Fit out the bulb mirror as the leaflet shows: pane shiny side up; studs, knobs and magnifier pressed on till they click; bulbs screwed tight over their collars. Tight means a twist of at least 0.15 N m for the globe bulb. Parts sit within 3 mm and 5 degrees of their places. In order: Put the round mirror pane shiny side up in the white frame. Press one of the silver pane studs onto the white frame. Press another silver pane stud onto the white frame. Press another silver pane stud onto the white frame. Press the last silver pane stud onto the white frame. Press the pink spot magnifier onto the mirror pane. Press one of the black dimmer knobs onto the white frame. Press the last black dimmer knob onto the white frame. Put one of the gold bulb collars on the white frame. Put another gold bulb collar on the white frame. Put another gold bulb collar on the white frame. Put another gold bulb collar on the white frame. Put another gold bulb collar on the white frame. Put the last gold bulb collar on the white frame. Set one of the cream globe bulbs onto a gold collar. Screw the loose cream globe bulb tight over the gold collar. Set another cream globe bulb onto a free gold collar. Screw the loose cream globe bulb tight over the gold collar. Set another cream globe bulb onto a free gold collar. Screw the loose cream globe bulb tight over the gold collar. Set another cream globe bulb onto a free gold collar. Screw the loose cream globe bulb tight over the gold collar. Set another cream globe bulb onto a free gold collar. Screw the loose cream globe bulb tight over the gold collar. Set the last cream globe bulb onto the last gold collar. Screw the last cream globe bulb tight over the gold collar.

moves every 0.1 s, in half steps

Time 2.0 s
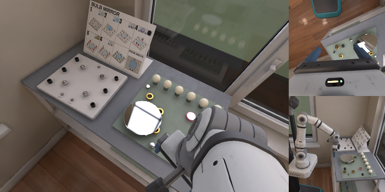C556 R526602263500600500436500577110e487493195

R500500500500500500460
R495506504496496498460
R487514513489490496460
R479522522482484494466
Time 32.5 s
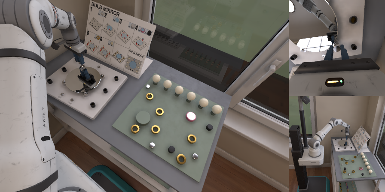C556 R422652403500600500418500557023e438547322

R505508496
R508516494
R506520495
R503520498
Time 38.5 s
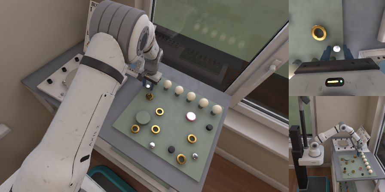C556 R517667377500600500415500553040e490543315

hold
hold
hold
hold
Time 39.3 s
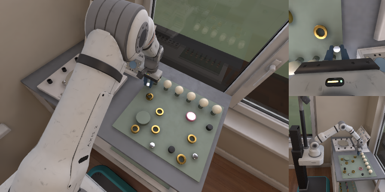C556 R516661377500600500416500554023e490540313

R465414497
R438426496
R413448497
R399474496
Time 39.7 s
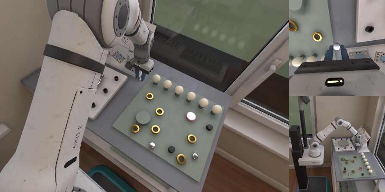C556 R505648376500600500416500554024e481529308

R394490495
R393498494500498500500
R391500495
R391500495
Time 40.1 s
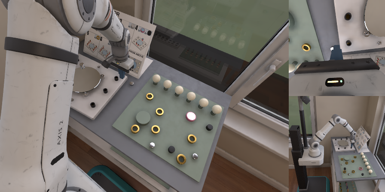C556 R479646375501600500415500553000e469524307

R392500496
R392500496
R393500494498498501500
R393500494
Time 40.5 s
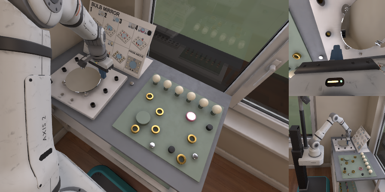C556 R456647374501600499415501552000e457523307

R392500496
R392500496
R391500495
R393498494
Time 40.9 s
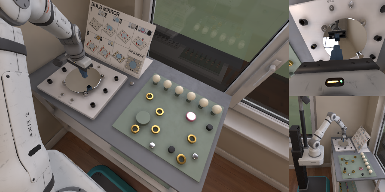C556 R433647373501600499415501552000e445523306

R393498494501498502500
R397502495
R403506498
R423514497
